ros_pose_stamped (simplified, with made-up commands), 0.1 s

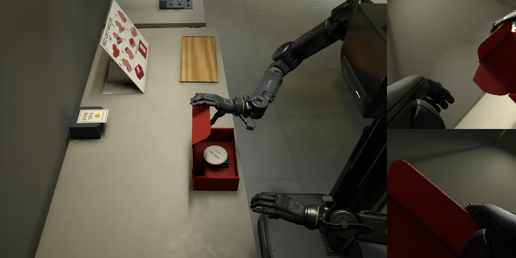R 562 -35 220, 86 13 -49, 49 9 87, 81, tips 13 -21 98, 18 102 95, 3 100 99, -11 101 96, -24 101 75. L 393 300 192, 62 -25 -74, -69 27 -67, 60, tips 12 -3 104, 17 -75 105, 3 -75 105, -10 -76 102, -23 -77 91. Base. Camera 591 774 991, 0 -70 -72, -100 0 1
right_pose: {position: {x: 0.5621, y: -0.0353, z: 0.2204}, orientation: {x: 0.558, y: 0.660, z: 0.380, w: 0.329}}
right_gripper: {position: 0.0806}
right_thumb: {thumb_x: 0.0131, thumb_y: -0.0212, thumb_z: 0.0977}
right_index: {index_x: 0.0177, index_y: 0.1025, index_z: 0.0946}
right_middle: {middle_x: 0.0033, middle_y: 0.1002, middle_z: 0.0991}
right_ring: {ring_x: -0.0108, ring_y: 0.1006, ring_z: 0.0958}
right_little: {little_x: -0.0242, little_y: 0.1006, little_z: 0.0752}
left_pose: {position: {x: 0.3933, y: 0.3002, z: 0.1918}, orientation: {x: -0.524, y: 0.772, z: -0.297, w: 0.202}}
left_gripper: {position: 0.0602}
left_thumb: {thumb_x: 0.0121, thumb_y: -0.0026, thumb_z: 0.1042}
left_index: {index_x: 0.0174, index_y: -0.0753, index_z: 0.1051}
left_middle: {middle_x: 0.0034, middle_y: -0.0754, middle_z: 0.1051}
left_ring: {ring_x: -0.0104, ring_y: -0.0758, ring_z: 0.1020}
left_little: {little_x: -0.0233, little_y: -0.0770, little_z: 0.0911}
base: {forward: 0.0000, left: 0.0000, turn_left: 0.000}

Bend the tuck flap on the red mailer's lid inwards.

right_pose: {position: {x: 0.5693, y: -0.0348, z: 0.1851}, orientation: {x: 0.551, y: 0.646, z: 0.403, w: 0.340}}
right_thumb: {thumb_x: 0.0131, thumb_y: -0.0307, thumb_z: 0.0893}
right_index: {index_x: 0.0177, index_y: 0.1127, index_z: 0.0864}
right_middle: {middle_x: 0.0034, middle_y: 0.1108, middle_z: 0.0907}
right_ring: {ring_x: -0.0109, ring_y: 0.1111, ring_z: 0.0874}
right_little: {little_x: -0.0263, little_y: 0.1093, little_z: 0.0631}
left_pose: {position: {x: 0.3964, y: 0.3000, z: 0.1910}, orientation: {x: -0.524, y: 0.772, z: -0.296, w: 0.202}}
left_index: {index_x: 0.0174, index_y: -0.0754, index_z: 0.1051}
left_middle: {middle_x: 0.0034, middle_y: -0.0756, middle_z: 0.1051}
left_ring: {ring_x: -0.0104, ring_y: -0.0759, ring_z: 0.1020}
left_little: {little_x: -0.0232, little_y: -0.0769, little_z: 0.0909}
base: {forward: 0.0002, left: 0.0000, turn_left: 0.000}
